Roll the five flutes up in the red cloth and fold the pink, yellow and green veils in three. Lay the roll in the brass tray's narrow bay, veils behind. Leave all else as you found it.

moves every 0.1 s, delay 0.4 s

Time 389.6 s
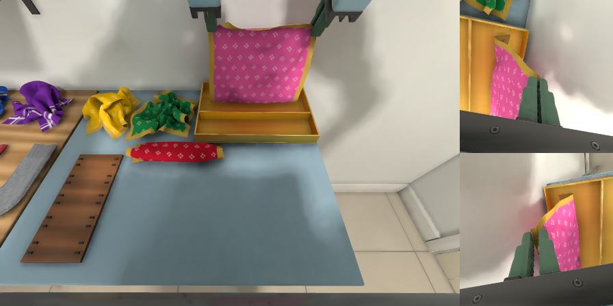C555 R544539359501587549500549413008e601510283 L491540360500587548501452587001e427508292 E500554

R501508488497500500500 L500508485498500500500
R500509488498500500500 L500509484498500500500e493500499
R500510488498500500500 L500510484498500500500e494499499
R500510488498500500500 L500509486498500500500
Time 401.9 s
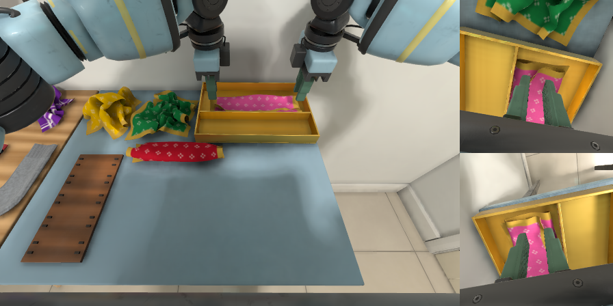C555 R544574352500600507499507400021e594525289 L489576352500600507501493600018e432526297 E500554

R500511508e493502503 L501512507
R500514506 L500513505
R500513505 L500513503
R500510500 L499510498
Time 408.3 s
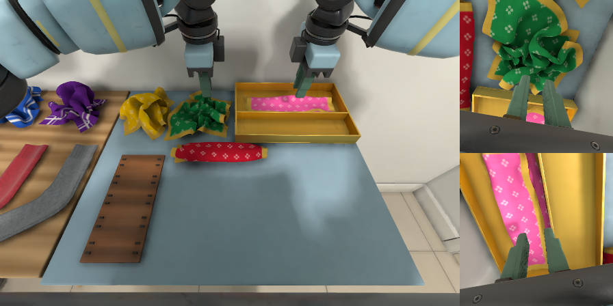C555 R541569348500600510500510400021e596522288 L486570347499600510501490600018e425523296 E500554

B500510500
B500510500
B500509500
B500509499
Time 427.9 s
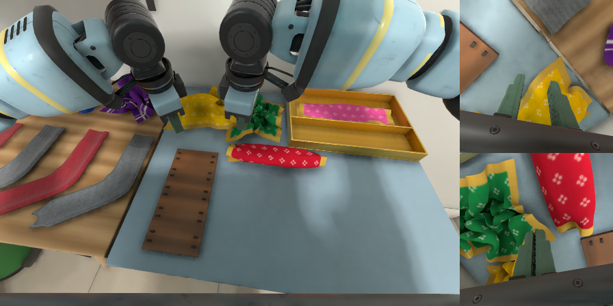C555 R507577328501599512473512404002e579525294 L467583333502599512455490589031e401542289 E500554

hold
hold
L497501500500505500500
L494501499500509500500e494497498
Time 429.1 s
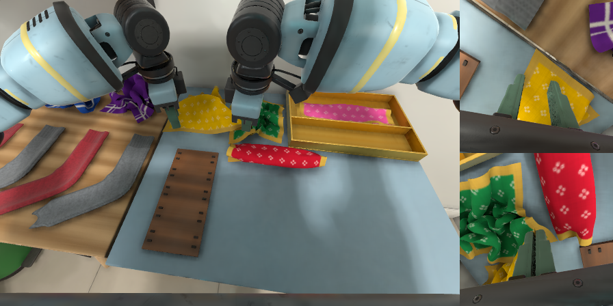C555 R509577327502599513478514403002e581525293 L464585337500600502482498598031e403541290 E500554

L497500499499506501500
L500500500500502500500
L500500500
hold
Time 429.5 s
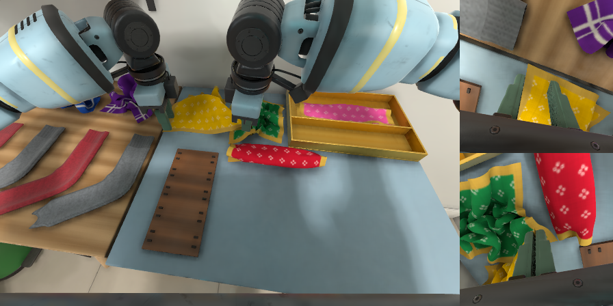C555 R509577327502599513478514403002e581525293 L460586337501600501503499600031e400542288 E500554

L500501500
L500504500500499500500
L500507500
L500509500500499500500
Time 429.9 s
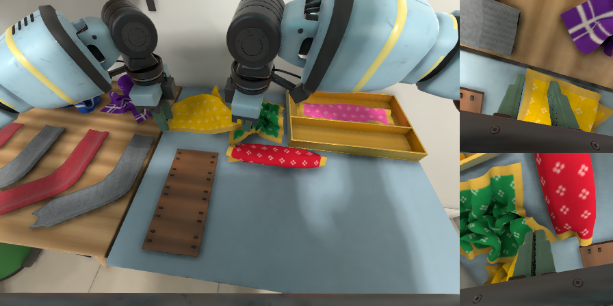C555 R509577327502599513478514403002e581525293 L460586336500600500507500600031e400542288 E500554

L500509501500498501500
L500506501
L500502500
hold
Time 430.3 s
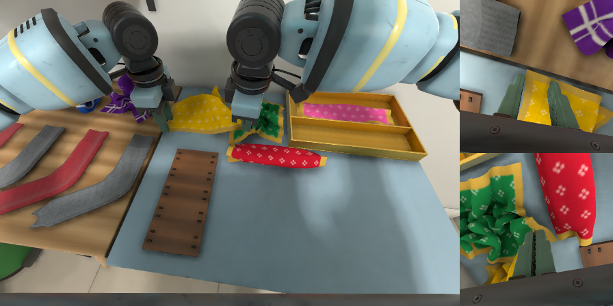C555 R509577327502599514478514403002e581525293 L460588336500600500506500600031e400543288 E500554

hold
hold
hold
L500503500
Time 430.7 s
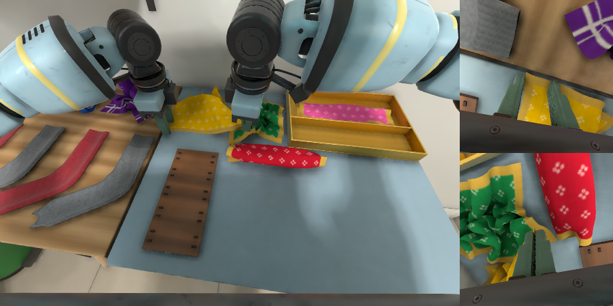C555 R509577327502599514478514403002e581525293 L460590337500600500504500600031e400544288 E500554

L500503501500500500491
L500503503
hold
L500504502
L500504502500500499492
L500503503
L500503503500500500500
L500504502
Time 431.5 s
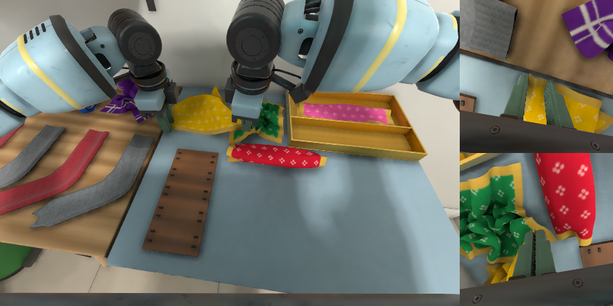C555 R509577327502599514478514403002e581525293 L460590337499600500504500600022e401544289 E500554

hold
hold
L500504501500500500493
L500503502500500500493
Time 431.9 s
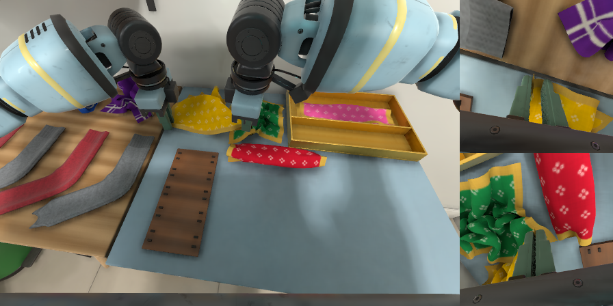C555 R509577327502599514478514403002e581525293 L460590339500600501504499600014e401544289 E500554

L500503502499500500494
hold
hold
L499502500
hold
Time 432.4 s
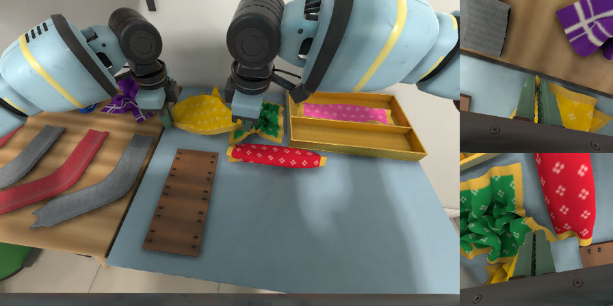C555 R509577327502599514478514403002e581525293 L460590339500600501504499600005e402544289 E500554

hold
R503499500502499500500 L501497496505502499500
R505497499505498499500 L503491492511503499500
R507496498507497499500 L504486490514503499495
R507496498508497499500 L505485489515503499500
R507496498509497498500 L505487489515503499500
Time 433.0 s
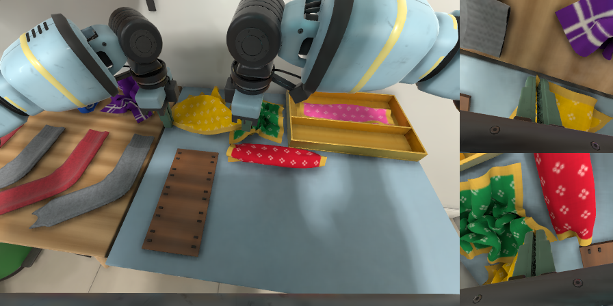C555 R509577327502599514478514403002e581525293 L460590339500600501505499600004e402543289 E500554

R506496496511498498500 L505489490515502499500
R506496494513498498500 L505490490515502499500
R506496494514498497500e508489496 L505490490514502499500
R506495494513498497500 L505489491514502499500
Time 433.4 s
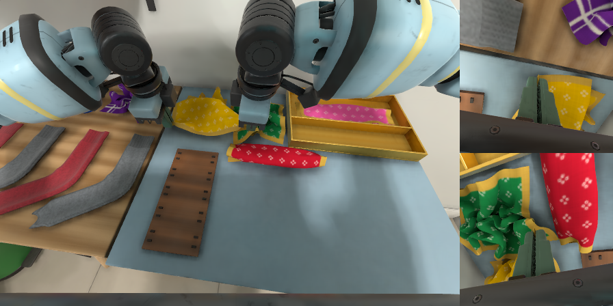C555 R512575326503597525483525405002e585524292 L462584334503597522509478597002e395543285 E500554

R506494494513499498500 L505489492513501499500
R506493495512500498500 L505487493511501499500
R506491496511500498500 L505485494510500499500
R505487495510500498500 L504482495511500499500
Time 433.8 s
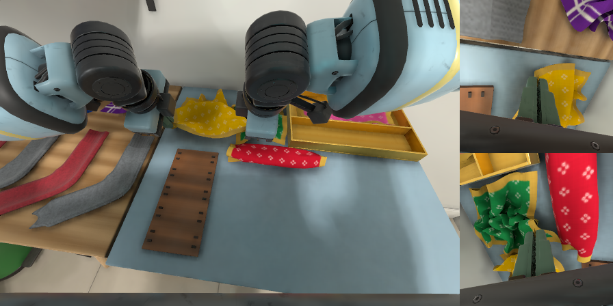C555 R515574324505590543487544411002e589521290 L464580330505590543512457589002e390543282 E500554

R505484495509500499500 L505480495510500499500
R505482496508500499500 L505479496509500498500
R505481496508500499500 L505479496507500499500e500490502
R505481497506500499500 L504479497505500500500e501488503
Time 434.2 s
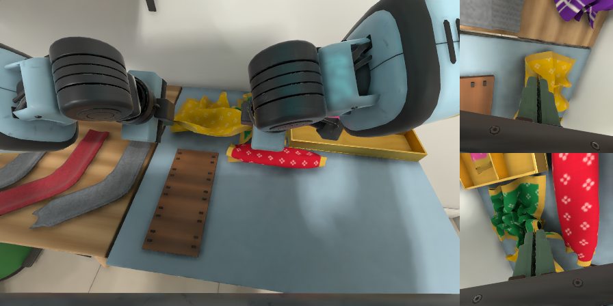C555 R517570322508581558489559420002e590518289 L466574327507581558511442581002e388542281 E500554

R505481498504500499500 L505479498504500500500e503488504
R505480499 L505479499503500499500
R504480499502500500500 L504479499502500500500
R504479499e504488494 L504479499501500500500
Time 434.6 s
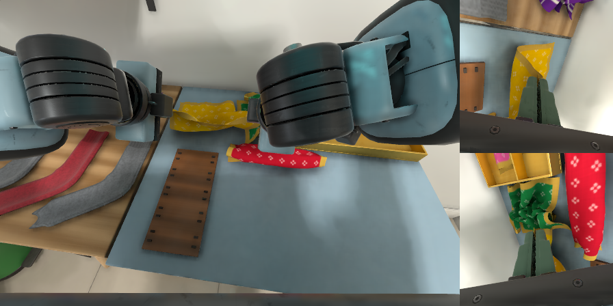C555 R519562320508573568490568428002e592514288 L468564325509573567510432573002e388539281 E500554

R505480499502500499500e503485493 L505479499501500500500
R505479500 L504479499501500500500
R505479500 L504480499501500500500
R505478501 L505479500
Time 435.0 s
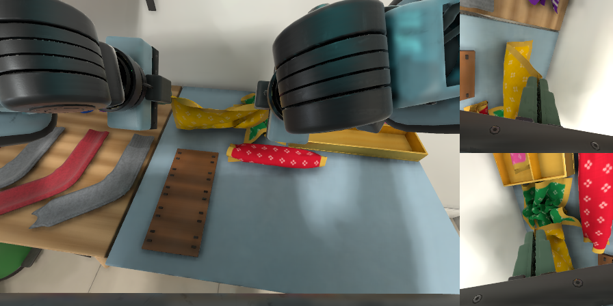C555 R521553319509570570490571430002e594509286 L470555325509571570510429570002e390534283 E500554

R505479501 L505479501
R506478501 L506477501
R506476502 L506476501
R507475502 L507476501499500500500
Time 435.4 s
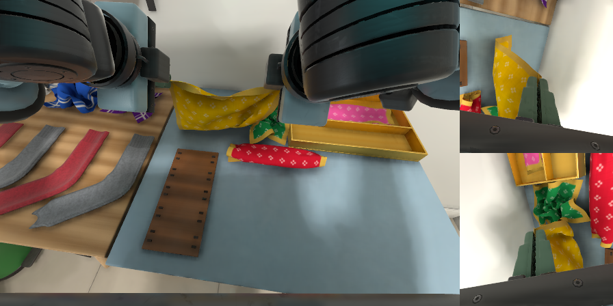C555 R524543319509570571491572431002e597503282 L472545325509570571510428569002e393528285 E500554

R507476502499500500500 L507476502e509478501
R506478503 L506478502499500500500e504474498
R505480503499501500500 L505479502499500500500e505478497
R505484502499501500500 L504483502499500500500
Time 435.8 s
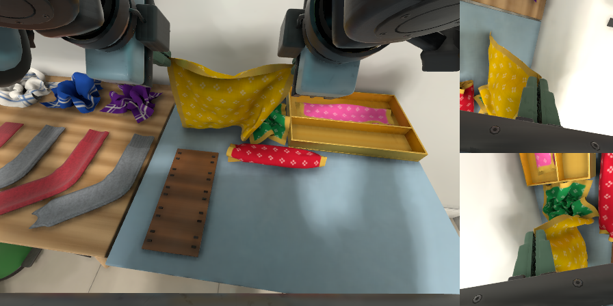C555 R526533320509570571491572431002e599499279 L475535325509570571510429569002e397522287 E500554

R504487502499500500500 L504488502499500500500
L503493501
hold
R500500500
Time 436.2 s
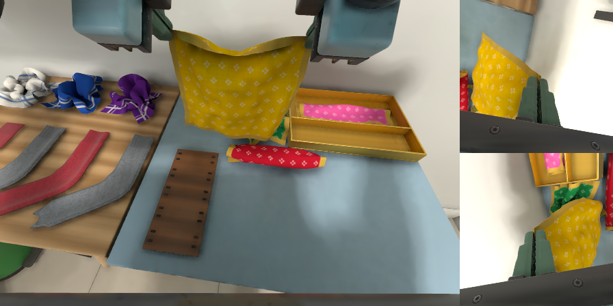C555 R529524321510571570490570429002e601496277 L477526326509571570510430571002e400513286 E500554

hold
hold
R501500501 L500500500499500500500
R504498504498499500500 L502498501498499499500
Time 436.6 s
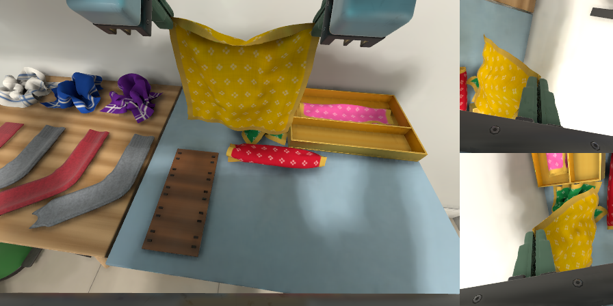C555 R529522321509572569490570429002e601496276 L478524326509572569510430571002e401512286 E500554

R508497508497498499500 L505496502497498498500
R511495510496497498500 L508494503497497498500
R513494512496496498500 L510493503496497498500
R513494512496496497500 L510493503495497497500e513490502
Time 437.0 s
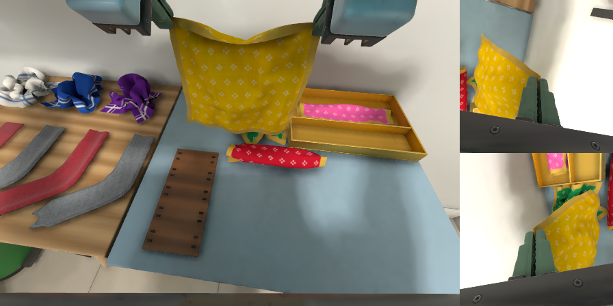C555 R530522321509572569491570429002e601496276 L478524326509572569510431572002e401512286 E500554

R513494512496497497500e506499495 L510494504495497497500e510488500
R512494511496497498500 L508494504497497497500e508488499
R510495509497497498500 L507495502497497497500e507490499
R505498505 L504497501
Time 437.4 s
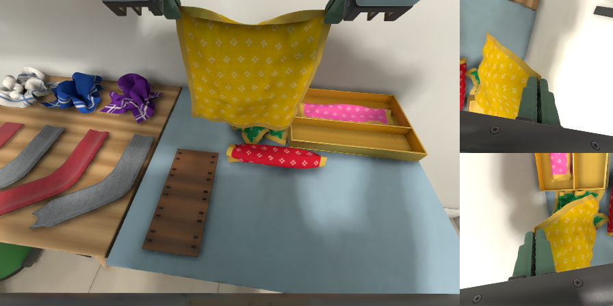C555 R534520326508576565496565424002e604497275 L482521328508576565504435576002e405510288 E500554

hold
R500499500
hold
hold
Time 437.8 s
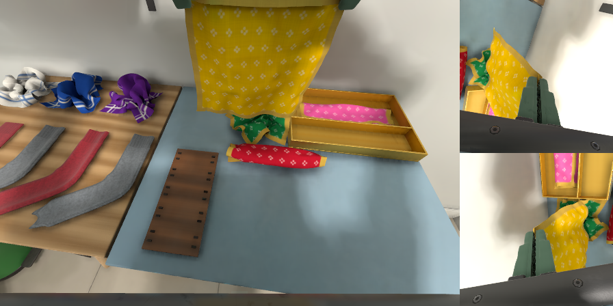C555 R539518330508579561501561421002e606497273 L485519329509579561498439579002e409505287 E500554

B500498499
B500493497
B499486494
B499480491
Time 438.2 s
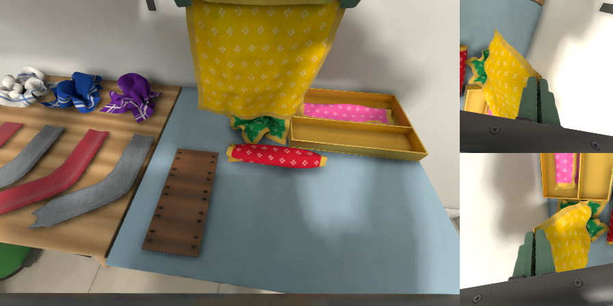C555 R539517330508579561502561421002e606497273 L485519329509579561498439579002e409505287 E500554

B499475489
B498471488
B498468487
B498466485
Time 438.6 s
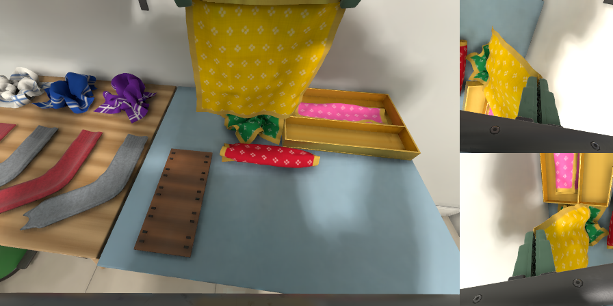C555 R539517330508579561502561421002e605497274 L485519329509579561498439579002e408505287 E500554

B498465485
B498465485
B498467486
B498469487
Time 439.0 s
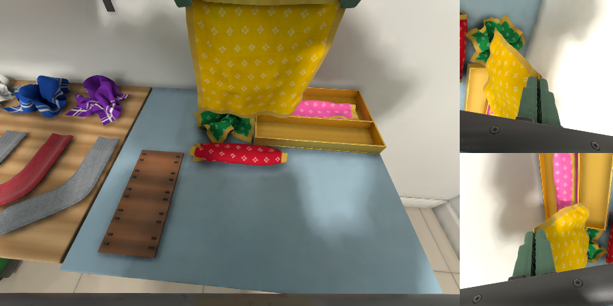C555 R539517330508579561502561421002e604497274 L485519329509579561498439579002e407505287 E500554

B499473488
B499478490
B499483492
B499489495
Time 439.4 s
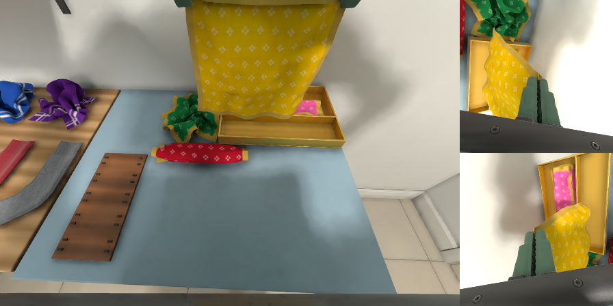C555 R539517330508579561501561421002e604497274 L485519329509579561498439579002e407505287 E500554

B500495498
hold
hold
hold
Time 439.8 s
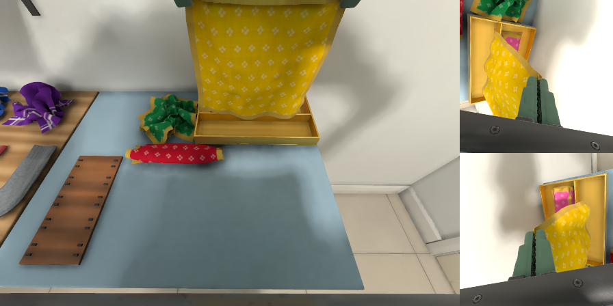C555 R539517330508579561502561421002e605497274 L485519329509579561498439579002e408505287 E500554

hold
hold
hold
hold
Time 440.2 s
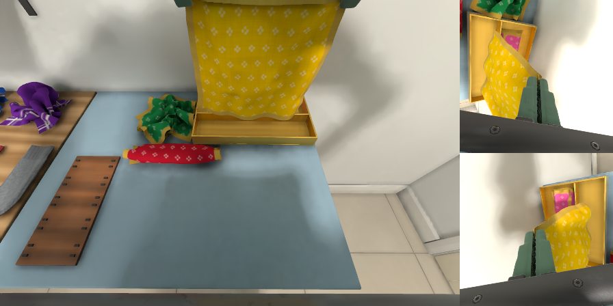C555 R539517330508579561502561421002e606497273 L485519329509579561498439579002e410505287 E500554

R501501506 L501500506
R501501512499500501500 L501501512499500501500
R501502516 L501502516
R502502518499499501500 L501502518499499501500
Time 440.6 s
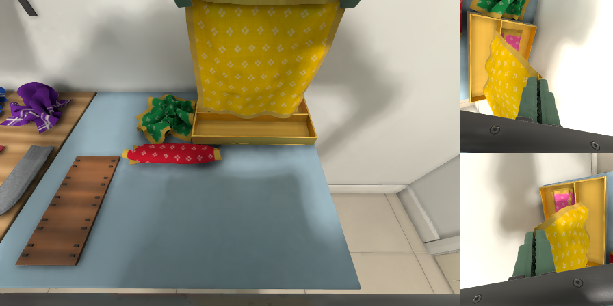C555 R539517330508579561502561421002e606497273 L485519329509579561498439579002e409505287 E500554

R502502521498499501500 L502502521498499501500
R502501523498500502500 L502502523498500502500
R502502524498500502500 L502502524498500502500
R502503524 L502502524499499501500
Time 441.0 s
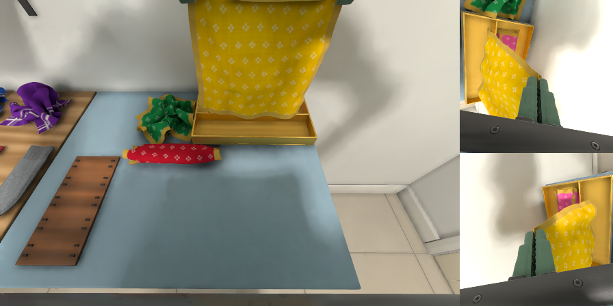C555 R540518336507580560501560420002e605499275 L485519335507580560498440580002e412506288 E500554

R502502525499499501500e492501505 L502502524499499501500
R503502525498499502500 L502502524498500502500
R503501524 L502502524498500502500
R502502523499500501500 L503502523499499501500
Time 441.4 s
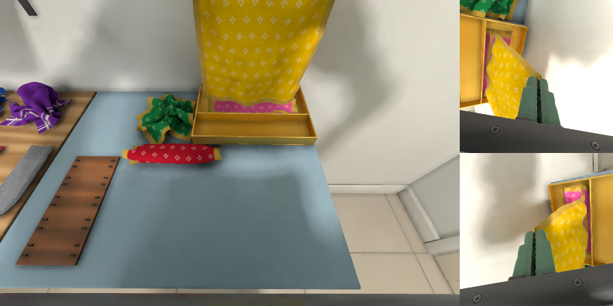C555 R541519345505582557500557418002e603500277 L486520344505582557499443582002e416506290 E500554

R502502522499500501500 L502502521499499501500
R502502520499499501500 L501501519e514495501
R502502517499499501500 L501501517499500501500
R501501513499500501500 L501501514
